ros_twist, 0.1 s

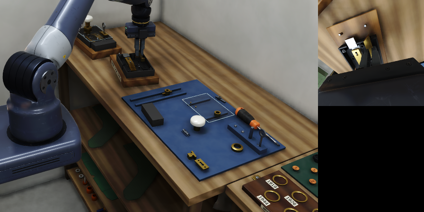R 563 334 71, 0 0 -100, 98 -20 0, 7. Base. Camera -147 -972 755, 45 72 -53, 87 -50 7

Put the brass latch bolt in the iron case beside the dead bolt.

twist: {linear: {x: 0.007, y: -0.001, z: -0.013}, angular: {x: 0.00, y: 0.00, z: 0.00}}
gripper: {position: 0.000}
cmd_vel: {linear: {x: 0.000, y: 0.000}, angular: {z: 0.00}}
